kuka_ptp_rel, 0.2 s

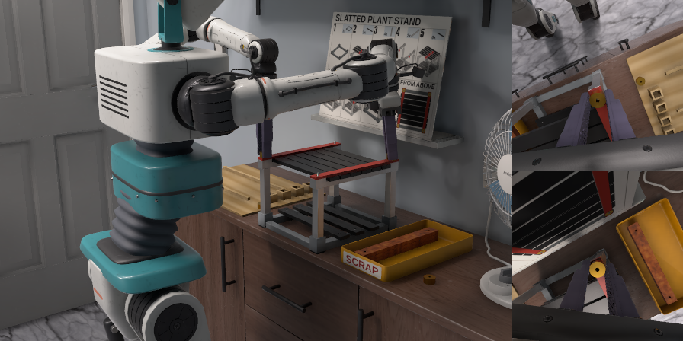R joints 96 17 -91 63 -91 87 -101, 614 -104 211, 16 1 -99, -53 -84 -10, 25. L joints 115 32 -107 118 -72 78 70, 363 102 208, 0 0 -100, 19 98 0, 25. Torso joints 388. Base. Camera -528 -1361 642, 49 83 -27, 86 -51 -2

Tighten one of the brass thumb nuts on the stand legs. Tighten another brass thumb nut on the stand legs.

R: PTP_REL {A1 -0.07, A2 -0.20, A3 0.01, A4 -0.24, A5 -0.12, A6 0.21, A7 15.03}
R: GRIP(23.5)
L: PTP_REL {A1 -0.93, A2 0.22, A3 1.00, A4 0.02, A5 -0.56, A6 0.79, A7 -15.60}
L: GRIP(23.4)
